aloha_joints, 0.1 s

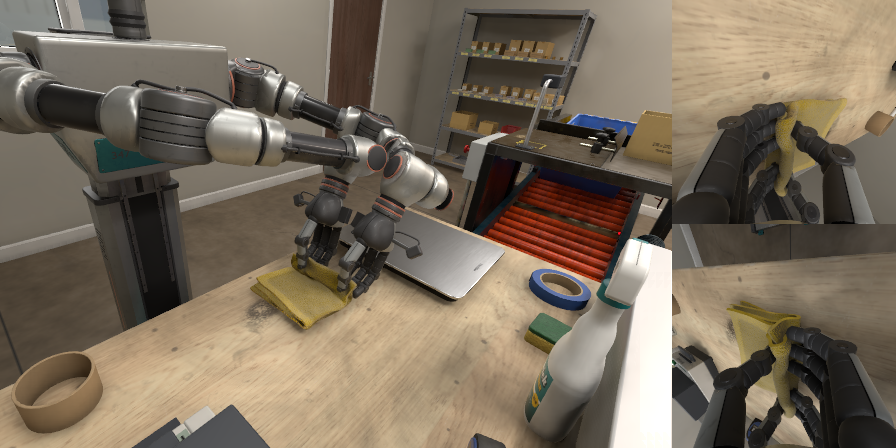R joints 89 -24 -105 50 -97 107 158, 490 108 37, 10 -52 -85, -4 85 -53, 8, tips 0 -14 146, 23 12 146, 0 12 147, -23 9 147. L joints 71 37 -78 77 -76 71 -56, 595 114 37, -7 -53 -85, 4 -85 52, 10, tips 0 14 146, 23 -7 146, 0 -14 147, -23 -8 147. Torso joints 710. Camera 912 -320 445, -56 68 -46, 74 67 8
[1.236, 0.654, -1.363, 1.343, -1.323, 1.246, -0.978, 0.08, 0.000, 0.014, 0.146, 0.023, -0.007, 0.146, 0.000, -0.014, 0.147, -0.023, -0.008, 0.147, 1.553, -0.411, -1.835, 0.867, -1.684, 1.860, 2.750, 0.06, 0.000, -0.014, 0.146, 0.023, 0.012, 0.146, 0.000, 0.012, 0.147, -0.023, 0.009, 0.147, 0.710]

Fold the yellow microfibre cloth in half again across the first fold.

[1.251, 0.642, -1.369, 1.339, -1.329, 1.258, -0.960, 0.00, 0.000, 0.010, 0.144, 0.023, -0.008, 0.146, 0.000, -0.010, 0.146, -0.023, -0.007, 0.146, 1.560, -0.371, -1.818, 0.922, -1.678, 1.841, 2.770, 0.00, 0.000, -0.008, 0.144, 0.023, 0.013, 0.146, 0.000, 0.007, 0.146, -0.023, 0.008, 0.147, 0.710]
